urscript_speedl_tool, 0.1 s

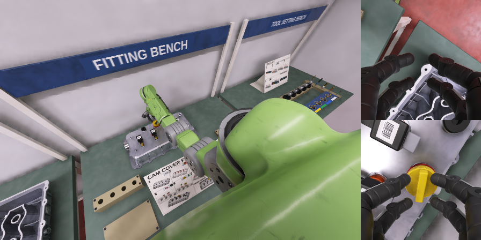R -182 693 545, 0 100 -1, -85 1 53, 24, tips 18 -20 146, 18 20 146, -18 21 147, -18 -20 147. L -460 647 -283, 0 100 0, -46 0 -89, 16, tips 18 16 147, 18 -16 147, -18 -16 147, -18 17 147. Base. Head -38 52. Camera 814, 0 78 62, 100 0 0

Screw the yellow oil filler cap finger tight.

speedl(in_tool([-0.008, 0.001, -0.008, 0.00, -0.01, -1.92]), a=5) # right
rq_move(207) # right
set_thumb([0.000, 0.000, 0.000]) # right
set_index([0.000, 0.000, 0.000]) # right
set_middle([0.000, 0.000, 0.000]) # right
set_ring([0.000, 0.000, 0.000]) # right
speedl(in_tool([0.000, 0.000, 0.000, 0.00, 0.00, 0.00]), a=5) # left
rq_move(221) # left
set_thumb([0.000, 0.000, 0.000]) # left
set_index([0.000, 0.000, 0.000]) # left
set_middle([0.000, 0.000, 0.000]) # left
set_ring([0.000, 0.000, 0.000]) # left
set_base([0.000, 0.000, 0.00])
set_head([0.00, 0.00])
